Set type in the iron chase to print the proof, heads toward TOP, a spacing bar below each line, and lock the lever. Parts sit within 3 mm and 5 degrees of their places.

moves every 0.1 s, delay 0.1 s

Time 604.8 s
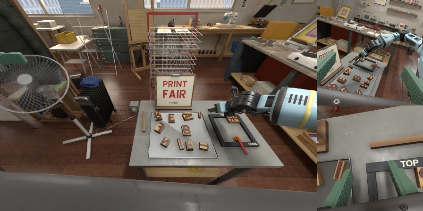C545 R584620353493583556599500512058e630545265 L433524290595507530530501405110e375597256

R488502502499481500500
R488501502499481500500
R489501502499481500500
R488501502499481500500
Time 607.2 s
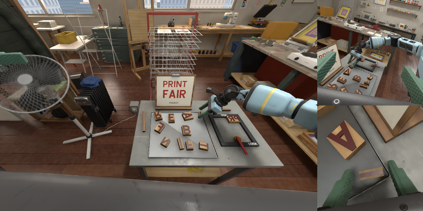C545 R565630357451585517532500595058e617559279 L433524290595507530530501405110e375597256

R500505500
hold
hold
hold
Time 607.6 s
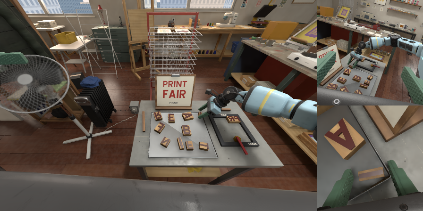C545 R565632357451585517532500595058e617559279 L433524290595507530530501405110e375597256

R500500500500500500474
hold
hold
hold
hold
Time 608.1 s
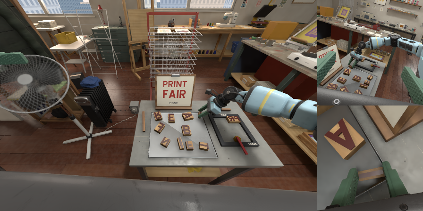C545 R565632357451585517532500595041e617559280 L433524290595507530530501405110e375597256

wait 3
R500489500
R502477500500499500500
R514468497500497500500
R528470493500493500500
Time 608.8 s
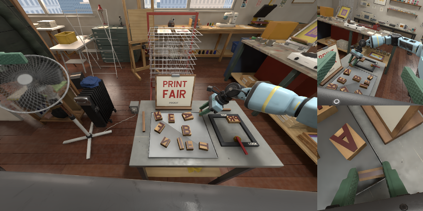C545 R565625357451585516531500595041e618557279 L433524290595507530530501405110e375597256

R542479490500490501500
R550490487499488501500
R553498486499488500500
R551502487500488500500
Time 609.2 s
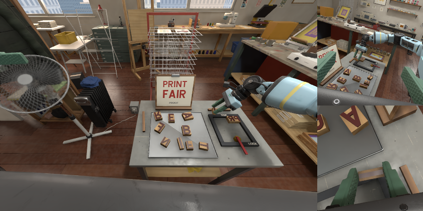C545 R584618352448585509517500599041e624554273 L433524290595507530530501405110e375597256

R545508488500489500500e502504498
R537512490500491500500
R524515494500494499500
R512515497500497499500
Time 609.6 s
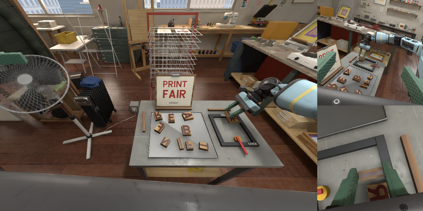C545 R602621347448585501502500600041e625556271 L433524290595507530530501405110e375597256

R504510499
hold
R500501500500500500500
hold
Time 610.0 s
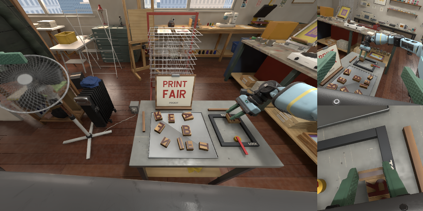C545 R604625347448586500501500600041e624558272 L433524290595507530530501405110e375597256

hold
hold
R500501501
R500504501
R500505501
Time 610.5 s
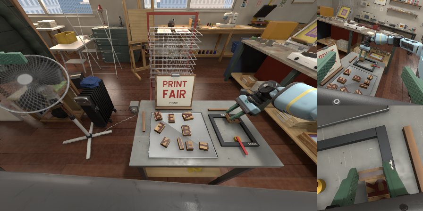C545 R604625347448585500501500600041e624559272 L433524290595507530530501405110e375597256

R501505501
R501505501
R500506500
R499505500
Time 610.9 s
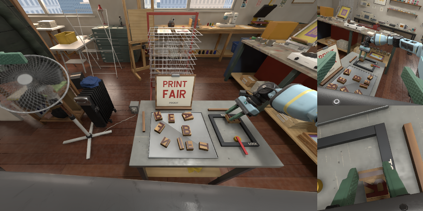C545 R604628347448585500501500600041e623560273 L433524290595507530530501405110e375597256

R500505500
R501505500
R501505501
R501505501
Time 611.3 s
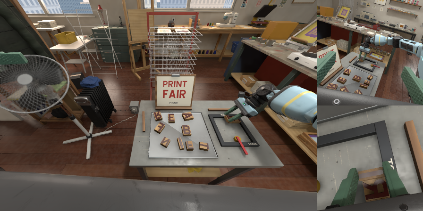C545 R604630347448585500500500600041e622561274 L433524290595507530530501405110e375597256

R501505501
R501505501
R501505500
R501504500
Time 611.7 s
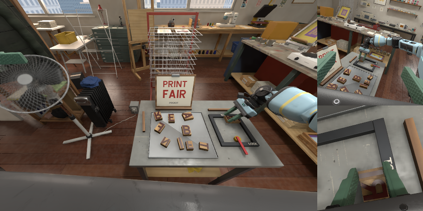C545 R604632348448585500501500600041e621563275 L433524290595507530530501405110e375597256

R501503500
hold
R501501500
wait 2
R501501500500500500510
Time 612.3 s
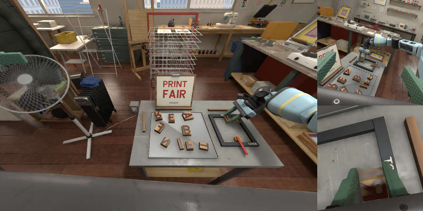C545 R605633348448585500501500600041e621563275 L433524290595507530530501405110e375597256

R501501500500500500505
hold
hold
R499494500
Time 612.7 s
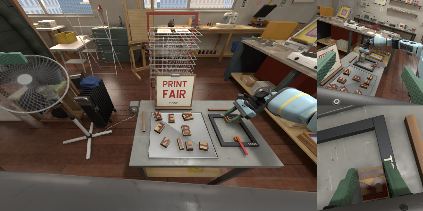C545 R605633347448585500501500600046e621563275 L433524290595507530530501405110e375597256

R499484500
R493477498500501500500
R480476493500503501500
R467479488500506501512
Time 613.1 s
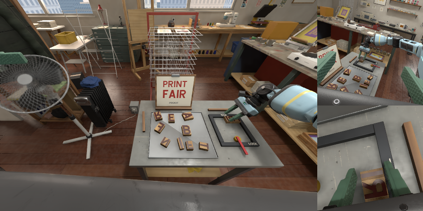C545 R603627347448585501501500600046e623560273 L433524290595507530530501405110e375597256

R458486484500507502500e518486480
R453492482500507502500
R452495481500508502500
R452495482500508502500
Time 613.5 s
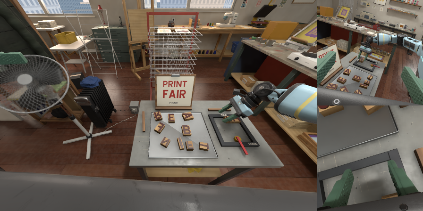C545 R587621341447584506511500599058e631554265 L433524290595507530530501405110e375597256

R452497482500508502500
R452498482500508502500
R452499482500508502500e499493502
R452499482500508502500e496492506
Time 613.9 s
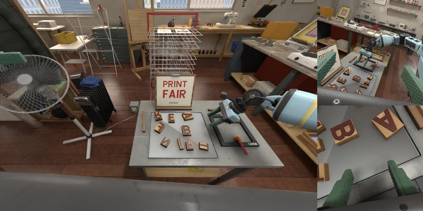C545 R566619333446583513523500597058e633553262 L433524290595507530530501405110e375596256

R452499482501508502500e493493510
R452500482501508502500
R452502482500508502500
R453501482500508502500
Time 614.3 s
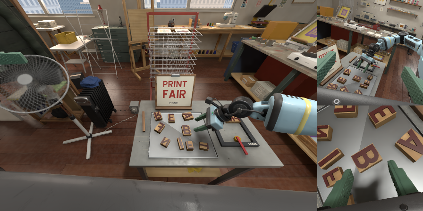C545 R545619325445581520534500594058e630550266 L433524290595507530530501405110e375597256

R452502482501508502500
R453504482501508501500
R454505483500508501500
R457506485501508502500
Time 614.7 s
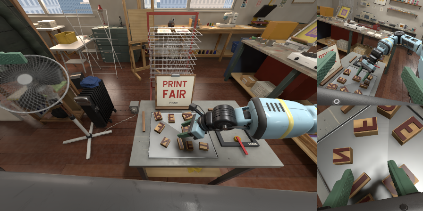C545 R525621317446580527544500590058e622551275 L433524290595507530530501405110e375597256

R463508486501507502500e476523518
R473509489501505501500
R483510494
R491509497500501501500
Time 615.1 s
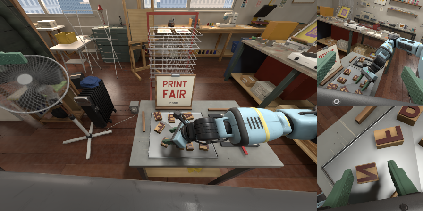C545 R509624312448579532552500585058e612560283 L433524290595507530530501405110e375597256

hold
hold
R500500500
hold
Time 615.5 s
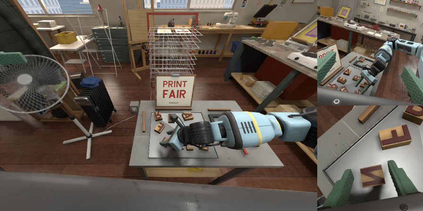C545 R507626311447578533553500585058e610563284 L433524290595507530530501405110e375597256

R500503500
R500506500
R500509499
R500510499
R500509499
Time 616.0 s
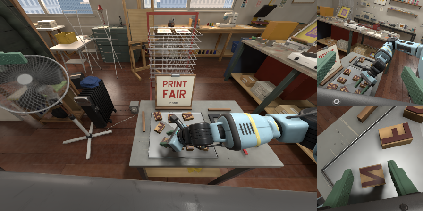C545 R507628311447578533553500585058e610565284 L433524290595507530530501405110e375597256

R500507500
hold
R501502500
hold
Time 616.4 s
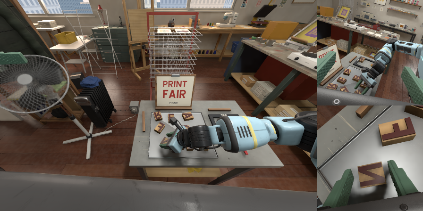C545 R507631311447578533553500585058e609567283 L433524290595507530530501405110e375597256

R500500500500500499474
hold
R500500500500500500500
hold
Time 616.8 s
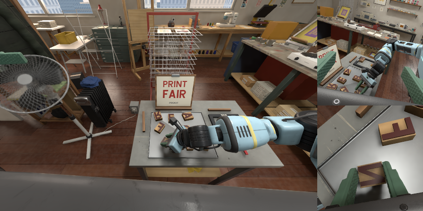C545 R507631311448579533553500585042e609567284 L433524290595507530530501405110e375597256

hold
hold
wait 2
R500489500
R502478501e503482502
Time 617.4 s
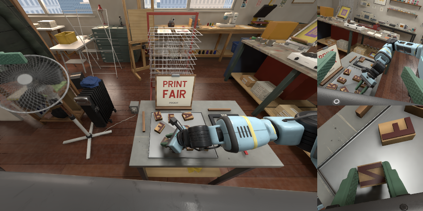C545 R507631310448579533553500585041e609567283 L433524290595507530530501405110e375597256

R513472506500497500500e513470496
R527475511500495500500e523466487
R540481517500493500500
R547490519499492500500
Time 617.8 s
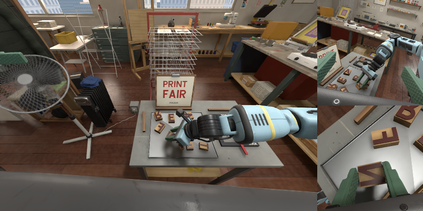C545 R515620314446578531549500587041e615557282 L433524290595507530530501405110e375597257

R547494520500492500500
R546495519500492500500
R546497518500491500500
R547498519500491500500
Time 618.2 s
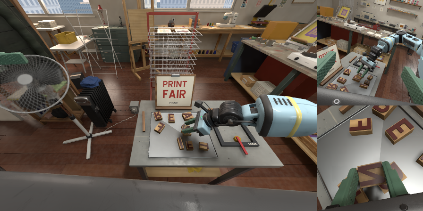C545 R535618322443579524539500592041e626548271 L433524290595507530530501405110e375597256

R548499519500491500500
R548499519500491500500
R549501519500491500500
R549502520500491500500
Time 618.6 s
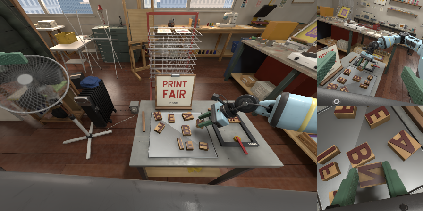C545 R556617330440579516526500596041e632551263 L433524290595507530530501405110e375597257

R549502520500490500500e499505502
R549503520500490500500e495504507
R549504520500491500500e492506511
R548505520500492500500
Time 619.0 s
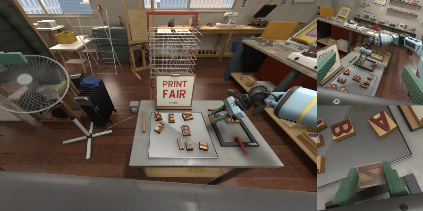C545 R577618339438578508513500599041e632554263 L433524290595507530530501405110e375597256

R543510517500492500500
R538511516501493499500
R526513510501496499500
R513515505500498499500
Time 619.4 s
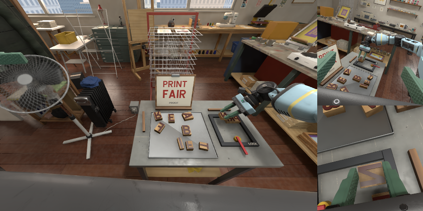C545 R595622346438578501502500600041e626558270 L433524290595507530530501405110e375597256

R504512502
R501506501
hold
hold
hold
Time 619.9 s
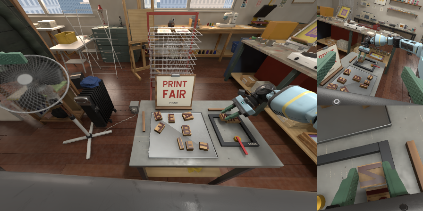C545 R597626347438579501501500600041e623561273 L433524290595507530530501405110e375597256

R500501500
R501503501
R501504501
R500505501
R500505500
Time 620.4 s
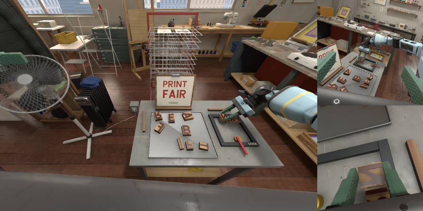C545 R597627347438579501501500600041e622562273 L433524290595507530530501405110e375597256

R500506500
R501505500
R501505500
R501504501
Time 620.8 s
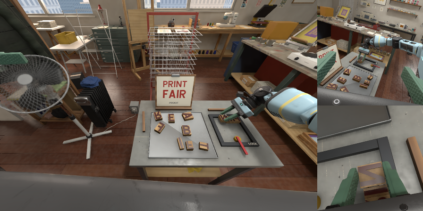C545 R597629347438579501501500600041e622563274 L433524290595507530530501405110e375597256

R501505501
R501505501
R501505500
R501504500
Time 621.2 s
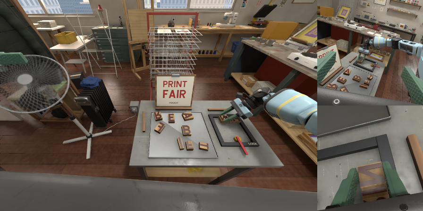C545 R598631348438579500501500600041e621564275 L433524290595507530530501405110e375597256

R501503500
hold
R501501500
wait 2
R501501500500500500510
